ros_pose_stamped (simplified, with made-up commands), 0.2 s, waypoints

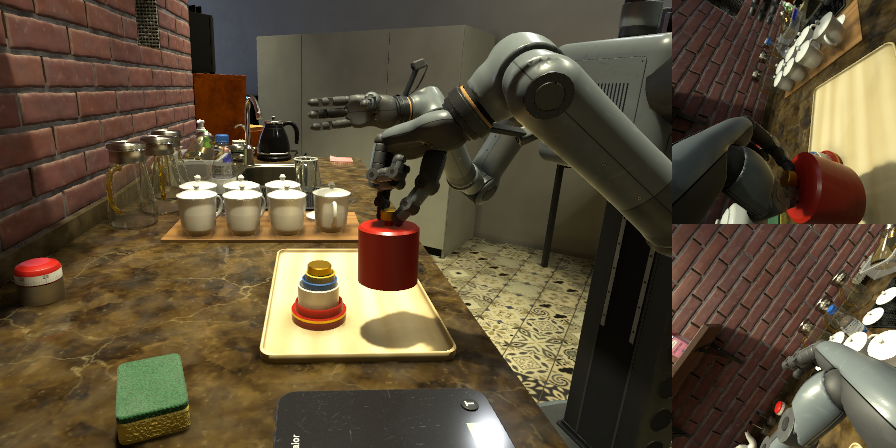R 587 -128 290, 74 67 -1, 67 -74 -11, 96, tips 17 -13 122, 29 106 124, 6 107 125, -18 107 121. L 608 218 177, 40 12 -91, -51 86 -11, 6, tips 15 -29 123, 25 -60 125, 6 -44 65, -13 -41 57. Camera 816 749 327, -24 -93 -29, -97 25 2
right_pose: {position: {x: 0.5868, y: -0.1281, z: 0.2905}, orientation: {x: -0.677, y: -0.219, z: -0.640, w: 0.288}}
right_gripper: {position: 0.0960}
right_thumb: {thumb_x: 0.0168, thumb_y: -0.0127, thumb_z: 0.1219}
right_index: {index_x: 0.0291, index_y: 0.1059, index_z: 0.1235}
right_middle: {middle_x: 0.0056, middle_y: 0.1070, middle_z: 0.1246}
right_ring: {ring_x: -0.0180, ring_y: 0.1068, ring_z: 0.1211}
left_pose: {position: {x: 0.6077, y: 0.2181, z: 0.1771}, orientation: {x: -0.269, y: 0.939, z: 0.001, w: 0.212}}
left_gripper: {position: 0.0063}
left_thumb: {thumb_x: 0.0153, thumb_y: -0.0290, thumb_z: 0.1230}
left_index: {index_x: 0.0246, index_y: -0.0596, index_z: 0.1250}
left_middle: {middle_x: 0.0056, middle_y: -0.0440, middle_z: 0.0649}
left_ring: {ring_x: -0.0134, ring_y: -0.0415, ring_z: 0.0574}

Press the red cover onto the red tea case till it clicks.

right_pose: {position: {x: 0.5868, y: -0.1284, z: 0.2901}, orientation: {x: -0.678, y: -0.218, z: -0.640, w: 0.289}}
left_pose: {position: {x: 0.6328, y: 0.2001, z: 0.1910}, orientation: {x: -0.261, y: 0.942, z: -0.006, w: 0.212}}
left_gripper: {position: 0.0000}
left_thumb: {thumb_x: 0.0204, thumb_y: -0.0478, thumb_z: 0.1170}
left_index: {index_x: 0.0226, index_y: -0.0412, index_z: 0.1175}
left_middle: {middle_x: 0.0056, middle_y: -0.0450, middle_z: 0.0629}
left_ring: {ring_x: -0.0134, ring_y: -0.0425, ring_z: 0.0564}
